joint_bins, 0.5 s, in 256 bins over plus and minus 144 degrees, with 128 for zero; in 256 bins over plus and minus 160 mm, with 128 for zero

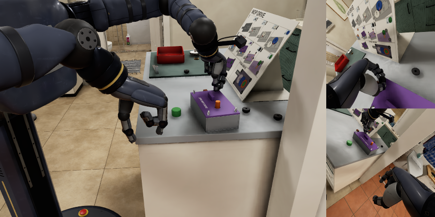R joints 100 54 -95 127 77 -56 32, 452 -106 1007, 0 0 -100, 69 72 0, 27, tips 15 17 124, 15 75 125, 6 43 74, -10 41 66, -21 39 59. L joints 99 48 -106 105 68 -106 137, 522 312 953, 1 -1 -100, -15 -99 1, 14, tips 15 -32 124, 24 -61 125, 6 -61 125, -10 -42 56, -22 -42 51. Torso joints 673. Base. Camera 655 -511 1286, -33 83 -45, 93 35 -4

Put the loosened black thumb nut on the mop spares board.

128 128 128 128 128 128 128 71 128 128 128 128 128 128 128 128 128 128 128 128 128 128 128 135 118 115 110 154 128 154 2 128 128 128 128 128 128 128 128 128 128 128 128 128 128 128 127 128 128 128
